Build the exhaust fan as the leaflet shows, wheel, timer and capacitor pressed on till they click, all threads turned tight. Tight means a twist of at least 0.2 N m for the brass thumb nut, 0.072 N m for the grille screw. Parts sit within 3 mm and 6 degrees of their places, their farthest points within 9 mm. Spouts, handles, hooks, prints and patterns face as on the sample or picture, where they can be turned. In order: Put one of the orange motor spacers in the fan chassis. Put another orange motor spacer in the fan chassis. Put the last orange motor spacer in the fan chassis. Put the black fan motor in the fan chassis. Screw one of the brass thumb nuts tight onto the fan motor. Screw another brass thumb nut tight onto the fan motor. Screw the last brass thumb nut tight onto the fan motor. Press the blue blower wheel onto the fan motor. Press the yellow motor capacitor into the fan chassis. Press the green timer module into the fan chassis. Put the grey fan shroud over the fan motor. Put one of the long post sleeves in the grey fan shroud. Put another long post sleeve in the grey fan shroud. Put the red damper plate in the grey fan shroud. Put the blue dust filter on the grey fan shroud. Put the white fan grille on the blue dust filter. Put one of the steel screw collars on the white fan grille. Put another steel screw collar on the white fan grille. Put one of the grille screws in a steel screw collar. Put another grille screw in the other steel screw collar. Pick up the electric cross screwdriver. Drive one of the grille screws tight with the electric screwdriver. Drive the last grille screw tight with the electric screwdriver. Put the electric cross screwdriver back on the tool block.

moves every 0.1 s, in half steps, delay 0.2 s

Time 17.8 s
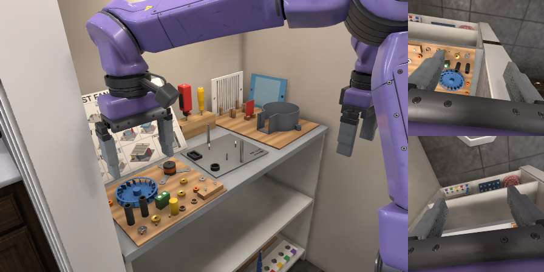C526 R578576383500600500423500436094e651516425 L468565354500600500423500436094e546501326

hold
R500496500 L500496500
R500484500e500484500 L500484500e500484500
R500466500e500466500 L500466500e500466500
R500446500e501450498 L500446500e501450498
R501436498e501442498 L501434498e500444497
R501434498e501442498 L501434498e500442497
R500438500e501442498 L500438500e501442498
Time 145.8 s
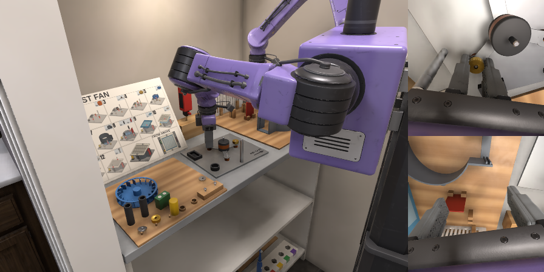C526 R549592533500600500446500416094e602480502 L496625482500600500499500400024e490535406

L501500498500648500500
L501500498500648500500e491536489
L501500498500648500500
L501500498500648500500e494534491
L501500498500650500500
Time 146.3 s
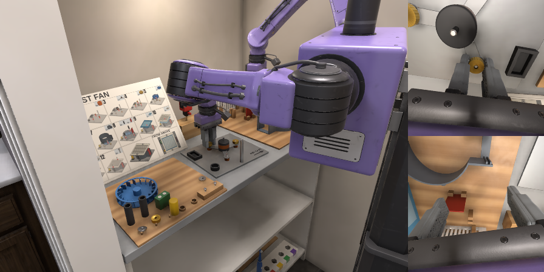C526 R549592534500600500446500416094e602480502 L496625482500600500414500448024e487541404

L501500498500650500500e495532489
L501500498500650500500
L501500498500648500500e499532492
L500498500500648500500
L500498500500648500500e502530494
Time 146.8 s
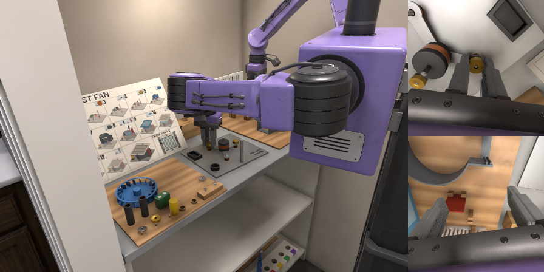C526 R549592534500600500446500416094e602480502 L496625482500600500411500546024e486548402

L500498500500648500500
L500498500500648500500e502526494
L500498500500648500500
L500498500500648500500e502524494
L500498500500648500500
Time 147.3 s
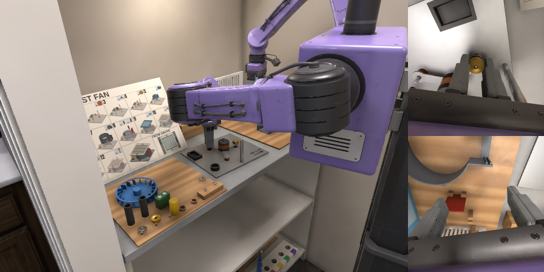C526 R549592533500600500446500416094e602480502 L496625482501600500493500600024e486553401

L500498500500650500500e503524495
L500498500500650500500
L500498500500650500500e505522496
L500498500500648500500
L500498500500648500500e505520496
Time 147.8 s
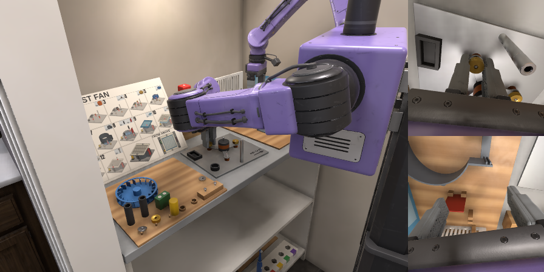C526 R549592533500600500446500416094e602480502 L496625482501600500582500558024e487557400

L500498500500640500510
L500498500500604500508
hold
hold
hold
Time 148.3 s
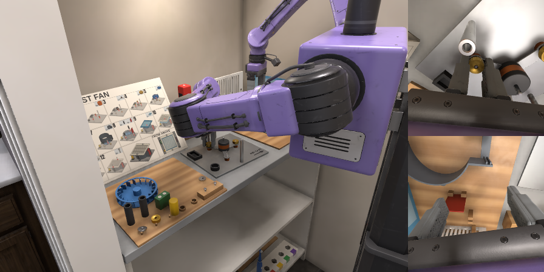C526 R549592533500600500446500416094e602480502 L496625482500600499596499471024e488560400

hold
L500500500500494500500
L500500500500456500500e500500500
L500500500500412500500
L500500500500378500500e497490500
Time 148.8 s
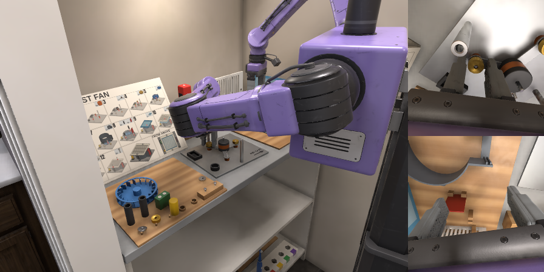C526 R549592533500600500446500416094e602480502 L496625482500600500595500467032e488560400

L500500500500362500500
L501500498500356500500e496486499
L501500498500354500500
L500500500500354500500e498486503
L500500500500354500500
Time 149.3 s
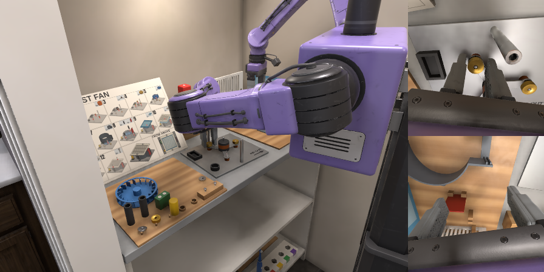C526 R549592533500600500446500416094e602480502 L496625482500600500588500548032e487558400

L500500500500354500500e498482503
L498498499500354500500
L501500498500354500500e498482503
L500498500500354500500
L501500498500356500500
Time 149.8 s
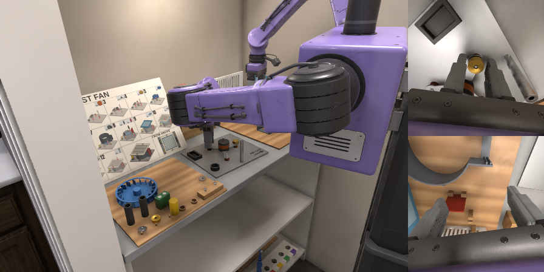C526 R549592533500600500446500416094e602480502 L496625482500600500506500600032e486554401

L500498500500354500500e500476507
L500500500498354499500
L500500500498358499500e503480507
L500500500500384500500
L500500500500414500500
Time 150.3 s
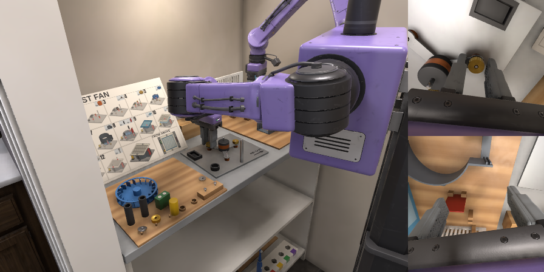C526 R549592533500600500446500416094e602480502 L496625482500600500419500559032e486549402

L500500500500450500500
L500500500
L498500499
L498500499500498500468
hold
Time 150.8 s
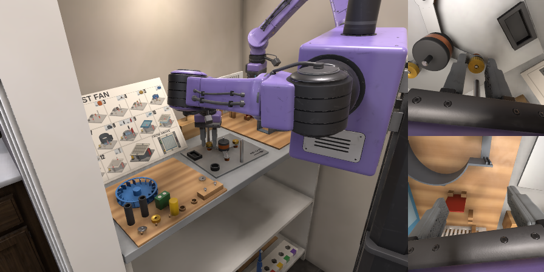C526 R549592533500600500446500416094e602480502 L496625482500600500401500514032e487546403

hold
hold
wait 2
L500500500500546500500e500514497
L500500500500594500500
L500500500500632500500e499528492
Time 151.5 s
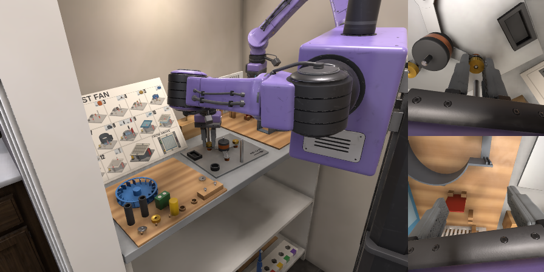C526 R549592533500600500446500416094e602480502 L496625482500600500401500515024e487546403

L500500500500646500500
L500500500500650500500e500530493
L500500500500652500500
L500500500500652500500e502528494
L500500500500652500500
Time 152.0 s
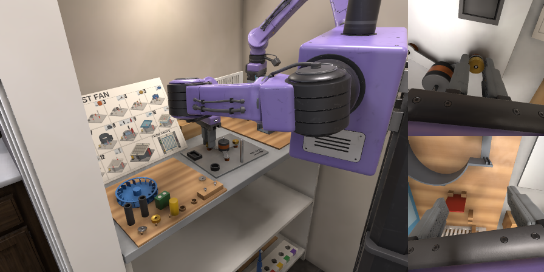C526 R549592533500600500446500416094e602480502 L496625482500600500449500586024e486551402

L500500500500652500500e502524494
L500500500500652500500
L500500500500652500500e503524495
L500500500500652500500
L500500500500652500500e505526493
